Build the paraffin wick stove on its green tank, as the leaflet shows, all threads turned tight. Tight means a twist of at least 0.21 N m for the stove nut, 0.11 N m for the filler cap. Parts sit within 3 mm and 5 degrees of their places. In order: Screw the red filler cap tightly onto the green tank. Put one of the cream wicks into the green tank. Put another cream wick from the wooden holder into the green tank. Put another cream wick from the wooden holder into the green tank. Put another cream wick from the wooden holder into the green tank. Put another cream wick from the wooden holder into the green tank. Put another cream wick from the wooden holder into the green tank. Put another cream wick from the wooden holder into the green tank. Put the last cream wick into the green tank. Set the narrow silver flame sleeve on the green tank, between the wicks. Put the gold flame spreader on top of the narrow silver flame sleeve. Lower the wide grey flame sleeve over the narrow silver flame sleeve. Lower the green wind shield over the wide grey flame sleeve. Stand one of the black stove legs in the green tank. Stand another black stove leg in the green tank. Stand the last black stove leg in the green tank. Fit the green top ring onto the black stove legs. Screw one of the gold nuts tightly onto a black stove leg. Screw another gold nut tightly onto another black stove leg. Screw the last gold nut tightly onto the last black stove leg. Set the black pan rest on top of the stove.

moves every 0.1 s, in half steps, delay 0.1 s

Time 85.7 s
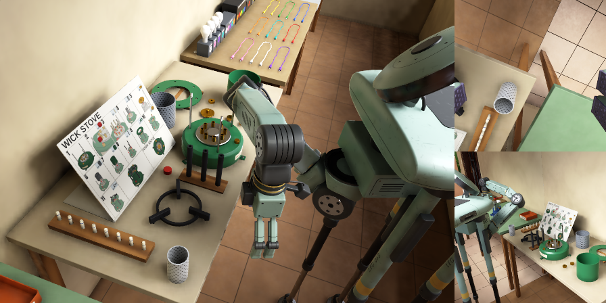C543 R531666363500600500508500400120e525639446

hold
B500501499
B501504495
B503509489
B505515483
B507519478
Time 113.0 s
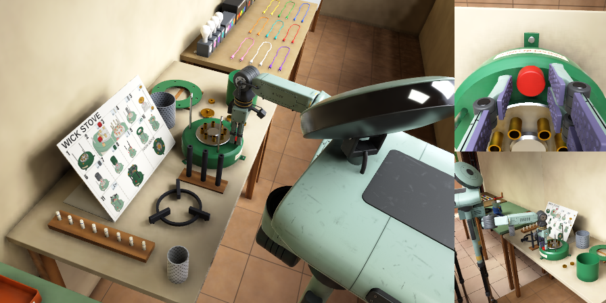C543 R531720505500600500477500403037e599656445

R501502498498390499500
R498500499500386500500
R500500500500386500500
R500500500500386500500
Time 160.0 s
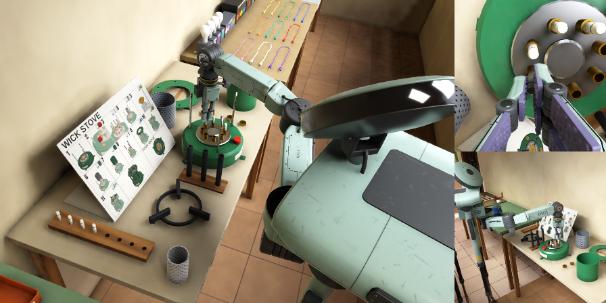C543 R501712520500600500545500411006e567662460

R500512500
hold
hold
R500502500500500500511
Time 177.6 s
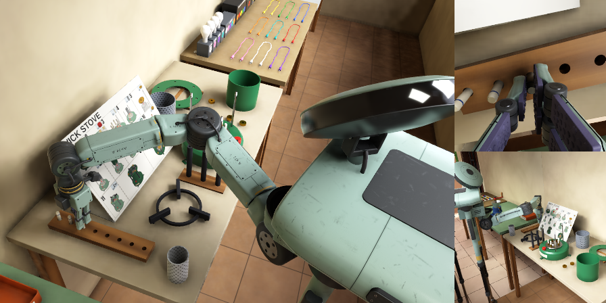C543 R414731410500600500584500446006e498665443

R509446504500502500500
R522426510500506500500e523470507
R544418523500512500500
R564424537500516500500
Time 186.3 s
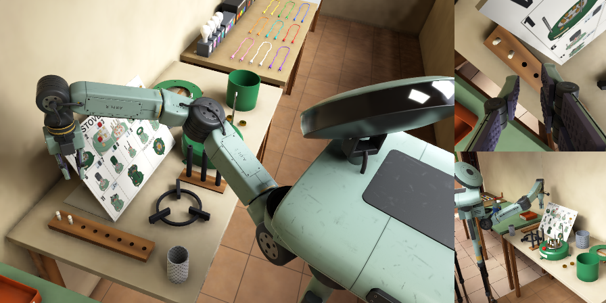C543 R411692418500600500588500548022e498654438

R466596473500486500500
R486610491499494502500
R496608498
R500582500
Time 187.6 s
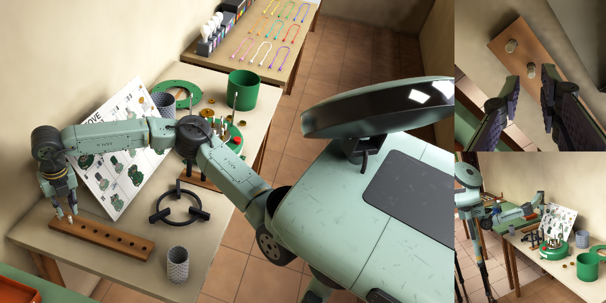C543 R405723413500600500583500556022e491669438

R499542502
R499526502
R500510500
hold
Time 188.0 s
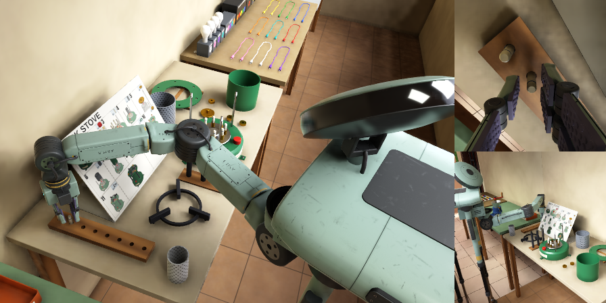C543 R405731413500600500583500556022e491673439

hold
R500500500500500500478
hold
hold
hold
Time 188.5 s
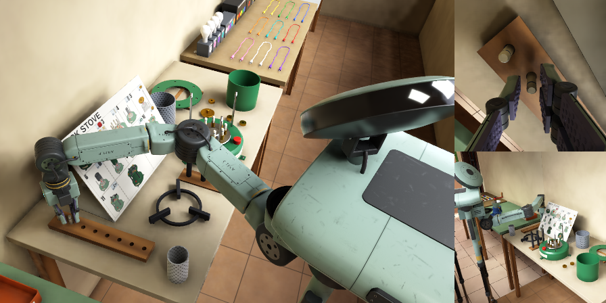C543 R405731413500600500583500556017e491673439

hold
hold
hold
hold
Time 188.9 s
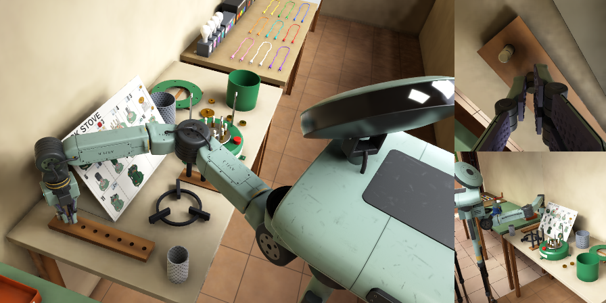C543 R405731413500600500583500556007e491673439

hold
hold
R500486500
R500470500
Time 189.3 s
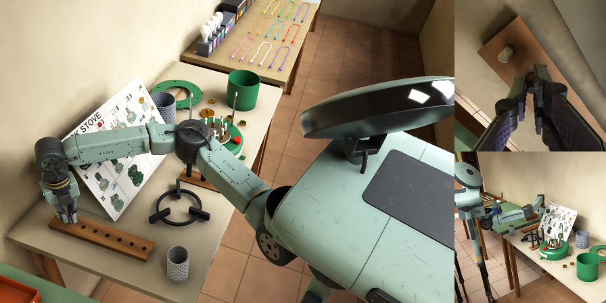C543 R405731413500600500583500556006e491673439

R500442500
R500420500
R500398500
R502388501e498454481
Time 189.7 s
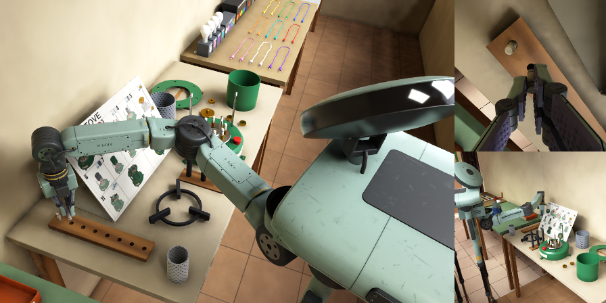C543 R405721413500600500583500556006e491668438

R513386506501506498500
R528392516501514498500
R553414534502526501500
R572436548500534500500
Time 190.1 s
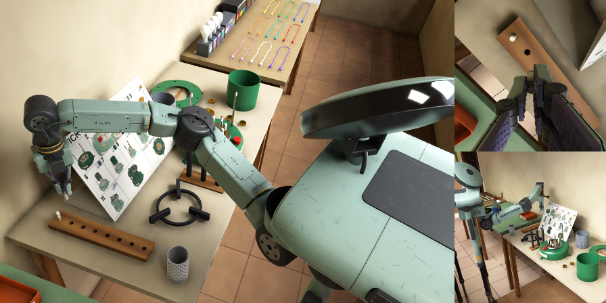C543 R407698414500600500585500552006e493657435

R584466565498538499500
R587490573498536499500
R590508581499534497500
R587514582499532497500
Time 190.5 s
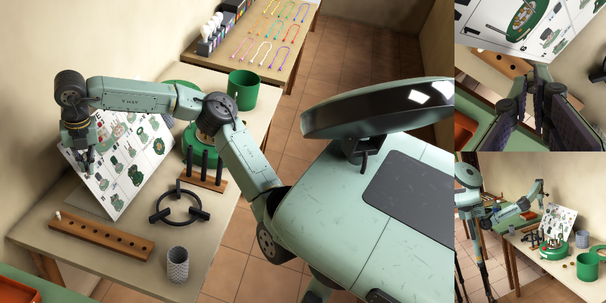C543 R424689426499600500595501530006e509652445

R584516584501530498500
R585516587500528500500e590512539
R581514585500526500500e585516531
R579514586498526499500
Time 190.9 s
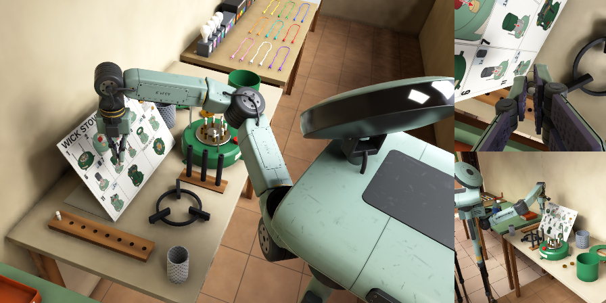C543 R443692445499600500600501507006e533654456

R576512587499524497500
R577512590501522498500
R577514590501522498500
R575514589500520500500
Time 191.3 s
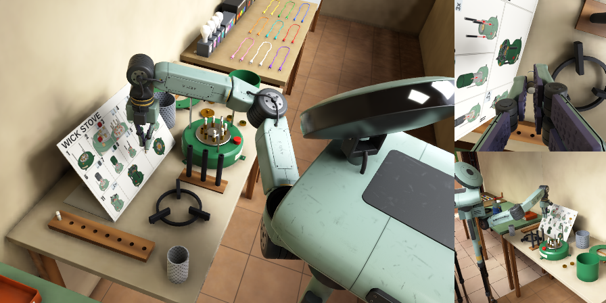C543 R457694461500600500600500492006e545655458

R576512592500520500500
R575512593500520500500
R574514591501520498500
R573514593501518498500
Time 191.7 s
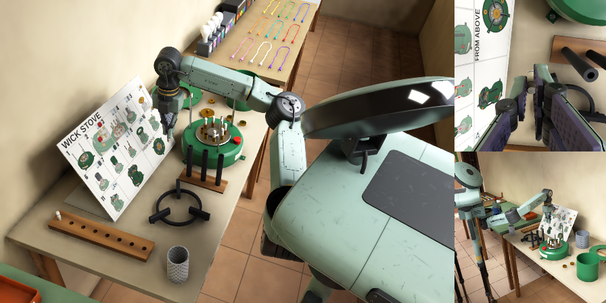C543 R473697480499600499597500477006e558657459

R573512593503518499500
R573512593502518501500
R571516589502516501500e525518503
R564520584501514498500
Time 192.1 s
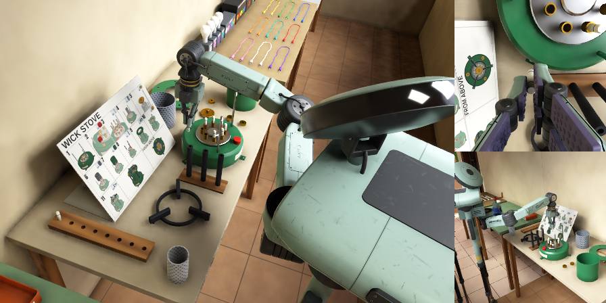C543 R488700499500600500594500465006e566659459

R546528562501510498500
R522530533503506499500
R507522512
hold
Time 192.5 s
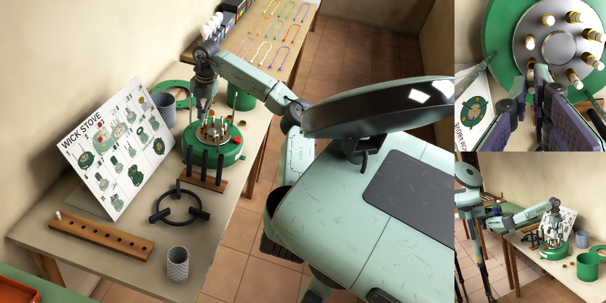C543 R497705512500600500591500458006e569663460

hold
hold
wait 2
R501502498
R502506496497500501500
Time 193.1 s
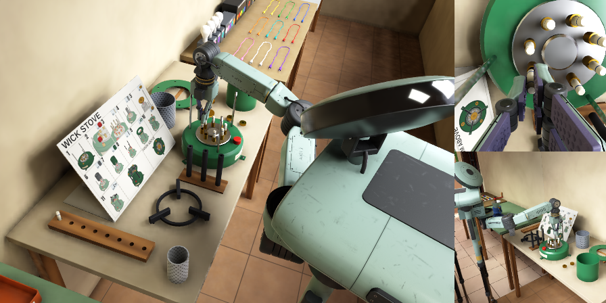C543 R498706512500600501590500457006e569664460

R501510498
R500510500
R500510500
R500510500
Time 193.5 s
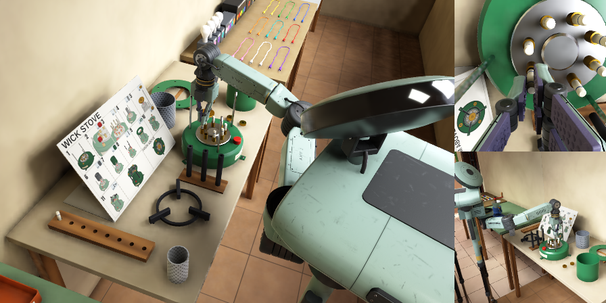C543 R498708512500600499590500457006e569665460

R500510500
R500510500
R500512500
R500512500
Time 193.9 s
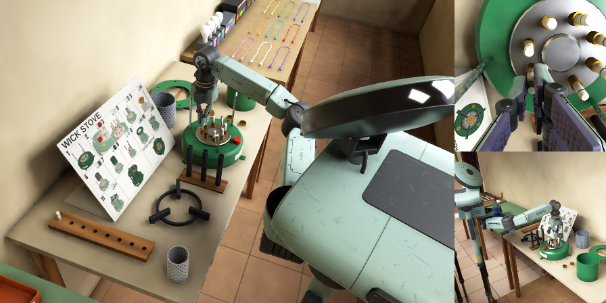C543 R498710512500600500590500457006e570666460

R500512500
R500510500
R500510500
R500508500
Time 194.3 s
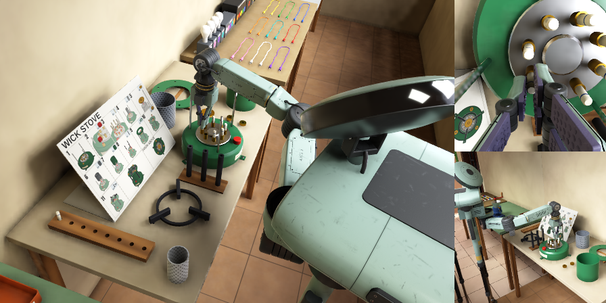C543 R498712512500600499590500457006e570667460

R500506500
hold
hold
R500500500500500500511
hold
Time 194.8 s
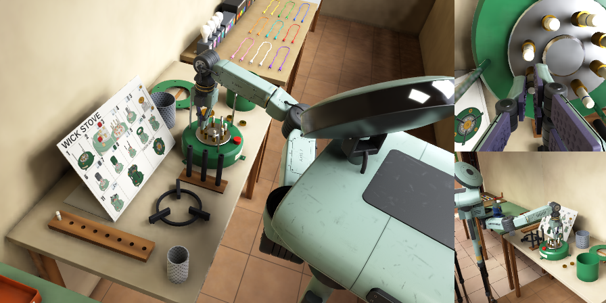C543 R498713512500600499590500457006e570667460

hold
hold
hold
hold
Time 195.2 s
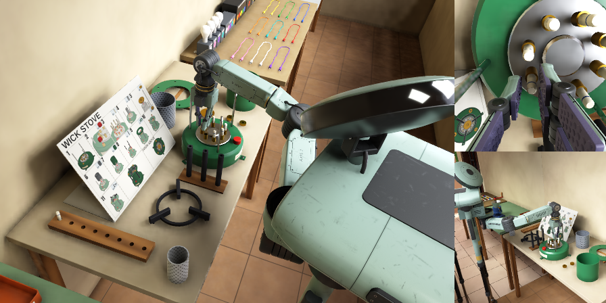C543 R498713512500600499590500457017e570667460

R500484500
R500464500
R498432495
R492416485500498500504
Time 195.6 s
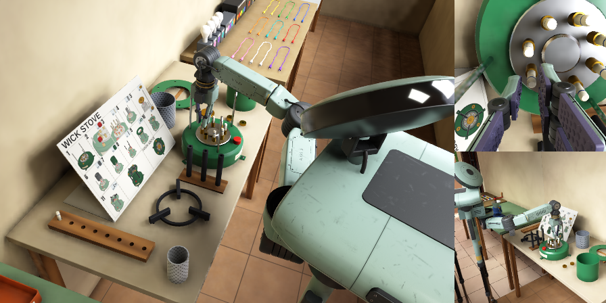C543 R498708512500600500590500457017e570665460

R476430453500494500500
R460464421500490500500
R450490405501488498500
R446498399500486500500
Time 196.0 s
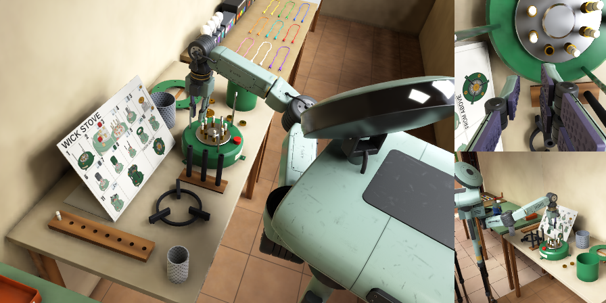C543 R492696500500600500592500462021e569659458

R445500401500486500500
R444500400497486501500e479500503
R440500398498486499500e469500505
R439502400498484499500
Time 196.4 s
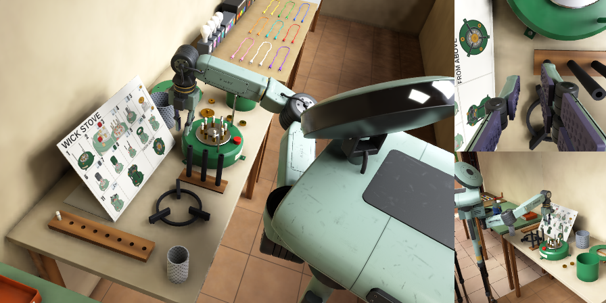C543 R481696480500600500596500471021e567657458

R438502402498484499500
R436502405497484501500
R434500406499484502500
R431500407499484502500
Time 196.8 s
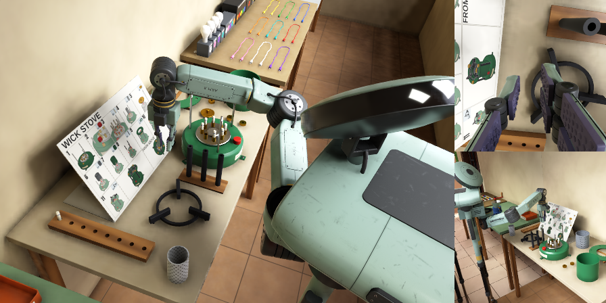C543 R468696460500600500598500482021e557655459

R428500408500482500500
R427500412498480499500
R423500415499480502500e410500488
R421500420499480502500
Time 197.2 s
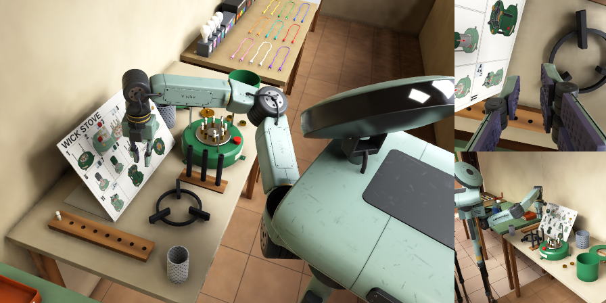C543 R453696442501600500600499495021e542653457

R415500422499478502500
R413500427500478500500
R408500432500476500500
R404500441499476502500
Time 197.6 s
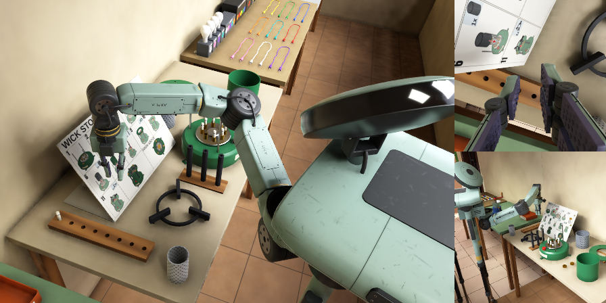C543 R436696426501600500599499510021e523653452

R400500450499474502500
R393500460501472503500
R389504473501472503500
R391512486501472503500
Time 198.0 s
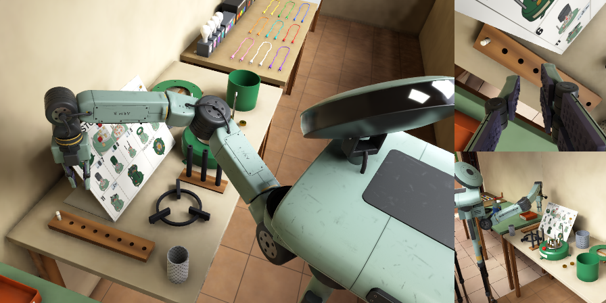C543 R415696416501600500596499529021e502654442

R406538497499476502500
R424566506501480503500
R453592511501488503500
R476598509
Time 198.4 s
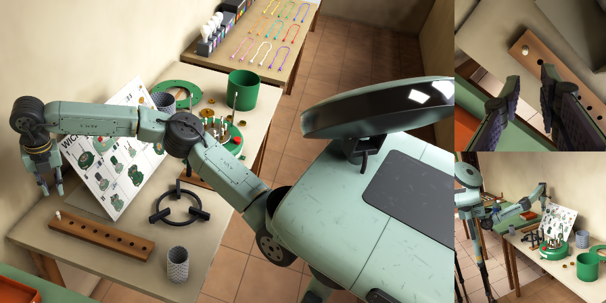C543 R397705415501600499590500544021e486660429

R493582506
R498554504
R499526502
R500508500500498500500
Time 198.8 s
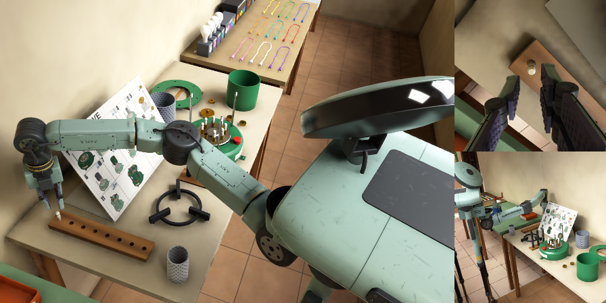C543 R395720416500600500589500545021e484668430

R500500500
R500498500500500500500
R500502500
R500512500
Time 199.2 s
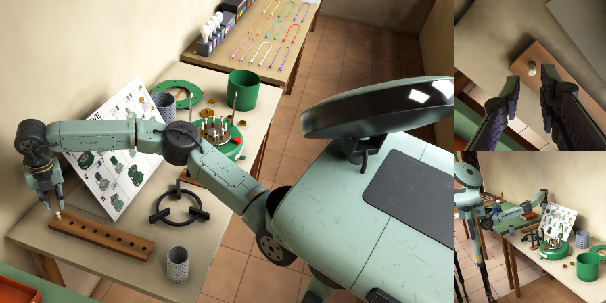C543 R395720416500600500589500545021e484668430

R501524503
R501540503
R499550502
R500544500
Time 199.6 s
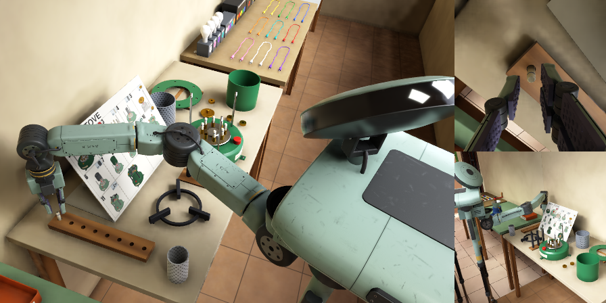C543 R395726416500600500589500545021e484670431

R500528500
hold
hold
hold
